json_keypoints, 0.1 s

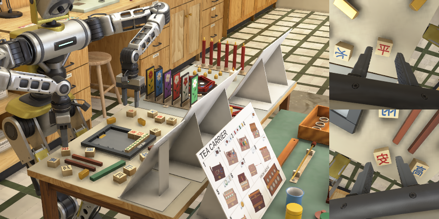R 299 -220 57, -1 0 -100, 76 -65 -1, 43. L 280 181 58, 0 -1 -100, -98 -18 0, 43. Base. Camera 1509 -1317 879, -53 75 -40, 82 58 0
{"right": {"points": [299.7, -220.8, 177.3, 275.0, -200.0, 57.6, 322.8, -240.5, 57.1]}, "left": {"points": [280.0, 181.6, 177.6, 249.3, 175.3, 57.6, 311.2, 186.7, 57.6]}, "base": [0.0, 0.0, 0.000]}

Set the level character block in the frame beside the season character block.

{"right": {"points": [299.8, -220.5, 177.8, 275.1, -199.7, 58.1, 322.9, -240.2, 57.6]}, "left": {"points": [280.7, 181.6, 173.1, 250.0, 175.4, 53.1, 311.9, 186.7, 53.2]}, "base": [-0.1, 0.0, 0.000]}
